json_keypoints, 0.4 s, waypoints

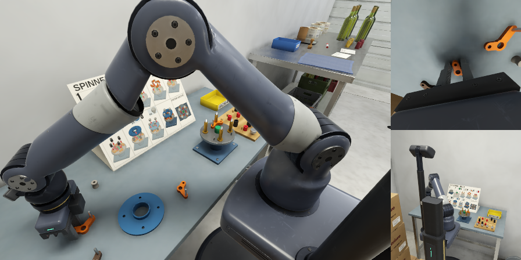R 420 423 814, 0 1 -100, 82 -58 0, 25. Base. Camera 43 424 1314, 51 -62 -60, -76 -65 3
{"arm": {"points": [419.7, 422.2, 934.3, 401.6, 436.1, 814.3, 438.4, 409.9, 814.3]}, "base": [0.0, 0.0, 0.000]}

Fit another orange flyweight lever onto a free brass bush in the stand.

{"arm": {"points": [419.3, 422.1, 934.5, 411.4, 428.6, 814.5, 427.8, 417.0, 814.4]}, "base": [-0.1, -0.1, 0.000]}
